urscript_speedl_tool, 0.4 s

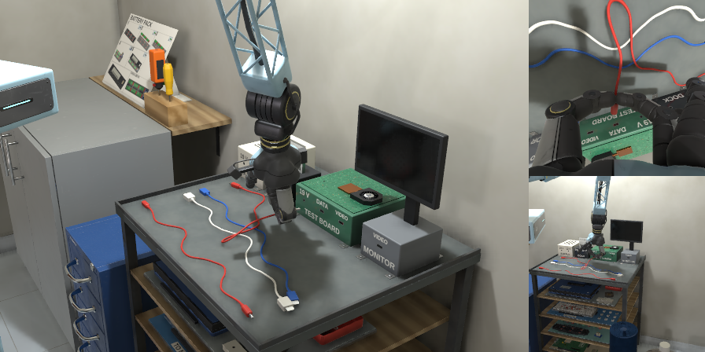R 32 616 1181, 5 97 22, -30 -19 93, 0, tips 0 -13 158, 30 116 164, 0 7 160, -30 116 164. Base. Camera 676, 0 41 91, 100 0 0

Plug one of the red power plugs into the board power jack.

speedl(in_tool([0.007, 0.082, 0.054, -0.16, 0.11, -0.70]), a=5)
rq_move(255)
set_thumb([0.000, 0.006, -0.002])
set_index([0.000, -0.004, 0.005])
set_middle([0.000, -0.007, -0.005])
set_ring([0.000, -0.004, 0.003])
set_base([0.000, 0.000, 0.000])
